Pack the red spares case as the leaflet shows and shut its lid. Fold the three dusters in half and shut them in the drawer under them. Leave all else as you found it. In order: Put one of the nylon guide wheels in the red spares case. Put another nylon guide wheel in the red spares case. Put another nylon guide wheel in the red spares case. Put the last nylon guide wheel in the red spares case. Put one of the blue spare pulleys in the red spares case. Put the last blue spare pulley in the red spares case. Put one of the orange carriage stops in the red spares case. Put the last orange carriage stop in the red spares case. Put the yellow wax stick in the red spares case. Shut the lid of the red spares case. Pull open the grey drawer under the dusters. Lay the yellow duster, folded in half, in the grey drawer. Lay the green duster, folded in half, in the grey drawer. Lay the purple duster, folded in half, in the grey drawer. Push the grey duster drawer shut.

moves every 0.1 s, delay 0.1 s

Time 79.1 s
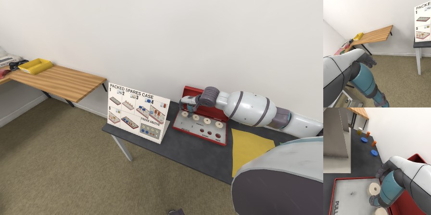C548 R537656378500600500442500581064t521516653i529600654m506600655e645594293 L338597254500600501537501407119t521513652i530370654m506370654e369608139 E478548

R471500516500485500500
R471501516500485500500
R471502516500485501500
R469504519500487501500
R468506523500490500500
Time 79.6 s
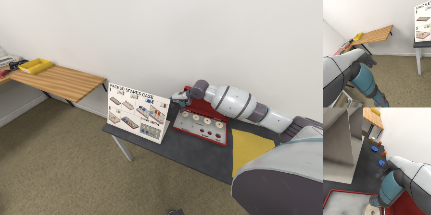C548 R521657386500600499422501562064t521516653i529600654m506600655e631605304 L338597254500600501537501407119t521513652i530370654m506370654e369608139 E478548

R467508526500491500500
R467508528500492500500
R469508528502498500500
R471507529503505500500
R472508529504509500500
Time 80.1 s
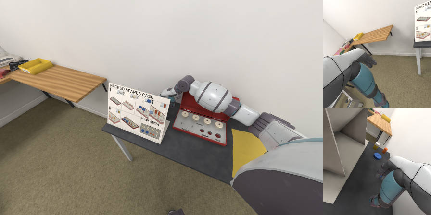C548 R504661400501600500415501553064t521516653i529600654m506600655e611614316 L338597254500600501537501407119t521513652i530370654m506370654e369608139 E478548

R473507530504510500500
R478507526504510499500
R484506522504510499500
R489504516503509499500
R493503511503506499500
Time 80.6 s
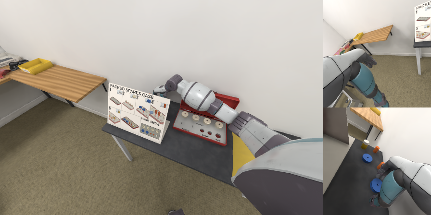C548 R492665415502600504426499567064t521516653i529600654m506600655e595619321 L338597254500600501537501407119t521513652i530370654m506370654e370608139 E478548

R497501506502503499500
hold
R500500500501501500500
hold
hold
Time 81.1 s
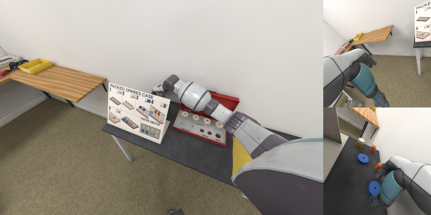C548 R491665417503600506429498570064t521516653i529600654m506600655e594620321 L338597254500600501537501407119t521513652i530370654m506370654e369608139 E478548

R501500501
R501502501
R501505501
R500506500
R500505501
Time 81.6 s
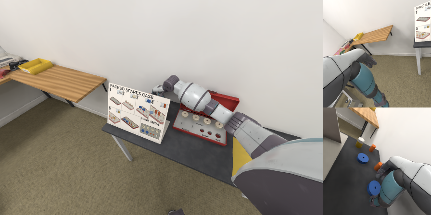C548 R491667417504600506429498570064t521516653i529600654m506600655e593621321 L338597254500600501537501407119t521513652i530370654m506370654e369608139 E478548

R500505501
R500506501
R500506500500500501500
R500505500
R500505500
